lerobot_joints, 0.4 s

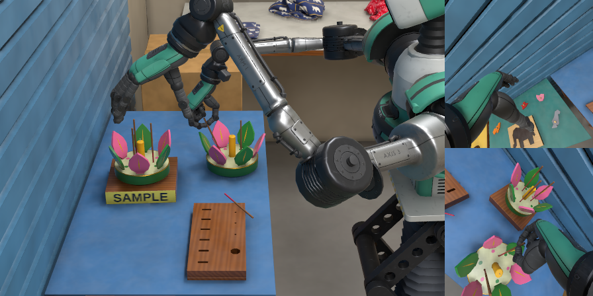R joints 50 66 -50 79 77 -68 -8, 504 -440 941, -28 -7 -96, 92 25 -29, 0, tips 18 37 106, 19 52 108, 6 45 62, -10 43 56, -22 42 51. L joints 91 41 -44 86 59 -104 30, 556 246 1306, 1 0 -100, -100 0 -1, 96, tips 15 12 123, 21 -106 124, 4 -106 125, -13 -107 122, -28 -104 102. Torso joints 335. Base. Camera 396 1381 1831, 3 -88 -47, -100 -3 -1
{"right_j1.pos": 50.3, "right_j2.pos": 66.4, "right_j3.pos": -49.6, "right_j4.pos": 79.1, "right_j5.pos": 77.4, "right_j6.pos": -67.9, "right_j7.pos": -8.2, "right_grip.pos": 0, "right_thumb_x.pos": 17.6, "right_thumb_y.pos": 37.3, "right_thumb_z.pos": 106.1, "right_index_x.pos": 19.0, "right_index_y.pos": 52.2, "right_index_z.pos": 108.0, "right_middle_x.pos": 6.3, "right_middle_y.pos": 45.2, "right_middle_z.pos": 62.5, "right_ring_x.pos": -9.8, "right_ring_y.pos": 43.4, "right_ring_z.pos": 55.6, "right_little_x.pos": -22.1, "right_little_y.pos": 41.7, "right_little_z.pos": 50.8, "left_j1.pos": 90.6, "left_j2.pos": 41.1, "left_j3.pos": -43.6, "left_j4.pos": 86.4, "left_j5.pos": 59.5, "left_j6.pos": -104.0, "left_j7.pos": 29.5, "left_grip.pos": 100, "left_thumb_x.pos": 15.1, "left_thumb_y.pos": 12.0, "left_thumb_z.pos": 123.1, "left_index_x.pos": 21.1, "left_index_y.pos": -105.7, "left_index_z.pos": 124.2, "left_middle_x.pos": 4.0, "left_middle_y.pos": -106.2, "left_middle_z.pos": 125.3, "left_ring_x.pos": -12.5, "left_ring_y.pos": -106.9, "left_ring_z.pos": 121.5, "left_little_x.pos": -28.1, "left_little_y.pos": -104.4, "left_little_z.pos": 102.2, "t1.pos": 334.9, "forward.pos": 0.0, "left.pos": 0.0, "turn_left.pos": 0.0}

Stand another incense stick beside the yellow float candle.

{"right_j1.pos": 50.3, "right_j2.pos": 66.0, "right_j3.pos": -49.8, "right_j4.pos": 78.8, "right_j5.pos": 76.7, "right_j6.pos": -67.5, "right_j7.pos": -8.1, "right_grip.pos": 0, "right_thumb_x.pos": 18.5, "right_thumb_y.pos": 43.1, "right_thumb_z.pos": 103.7, "right_index_x.pos": 19.8, "right_index_y.pos": 46.2, "right_index_z.pos": 104.2, "right_middle_x.pos": 6.2, "right_middle_y.pos": 44.4, "right_middle_z.pos": 63.0, "right_ring_x.pos": -9.9, "right_ring_y.pos": 43.6, "right_ring_z.pos": 55.5, "right_little_x.pos": -21.8, "right_little_y.pos": 41.7, "right_little_z.pos": 50.7, "left_j1.pos": 90.6, "left_j2.pos": 41.1, "left_j3.pos": -43.6, "left_j4.pos": 86.4, "left_j5.pos": 59.5, "left_j6.pos": -104.0, "left_j7.pos": 29.5, "left_grip.pos": 100, "left_thumb_x.pos": 15.1, "left_thumb_y.pos": 12.0, "left_thumb_z.pos": 123.1, "left_index_x.pos": 21.1, "left_index_y.pos": -105.7, "left_index_z.pos": 124.2, "left_middle_x.pos": 4.0, "left_middle_y.pos": -106.2, "left_middle_z.pos": 125.3, "left_ring_x.pos": -12.5, "left_ring_y.pos": -106.9, "left_ring_z.pos": 121.5, "left_little_x.pos": -28.1, "left_little_y.pos": -104.4, "left_little_z.pos": 102.2, "t1.pos": 334.9, "forward.pos": 0.0, "left.pos": 0.0, "turn_left.pos": 0.0}
